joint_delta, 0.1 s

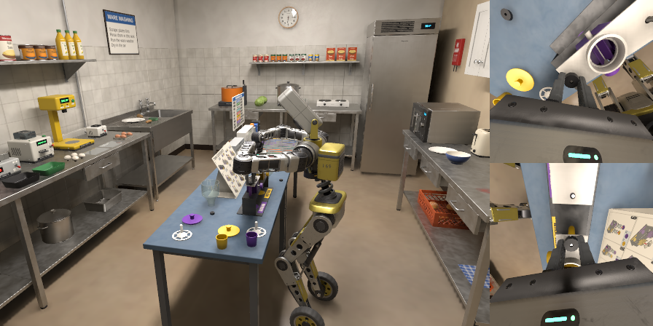R joints 91 20 -85 104 -88 95 146, 384 -22 192, 0 0 -100, 88 48 0, 24. L joints 99 55 -92 129 97 -91 -146, 334 182 192, 0 0 -100, -65 -76 0, 24. Torso joints 375. Base. Camera -424 1694 875, 44 -84 -32, -89 -46 -2

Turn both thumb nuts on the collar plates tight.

R509499496498507496669476 L499496507495503495335476 T497 B500500500
